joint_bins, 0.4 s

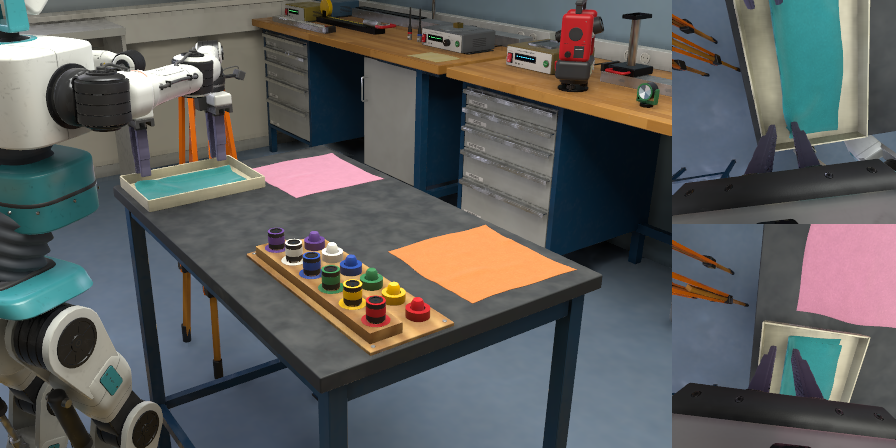R joints 86 -5 -87 29 -96 90 -116, 612 -50 25, -1 -3 -100, -50 -87 3, 28. L joints 86 23 -91 97 -92 86 44, 438 51 21, -2 -4 -100, -50 -87 4, 28. Torso joints 355. Base. Camera -933 -1235 628, 81 44 -39, 47 -88 -2

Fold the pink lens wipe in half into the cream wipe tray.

134 140 130 147 130 135 135 56 131 128 131 128 131 132 128 56 128 128 128 128
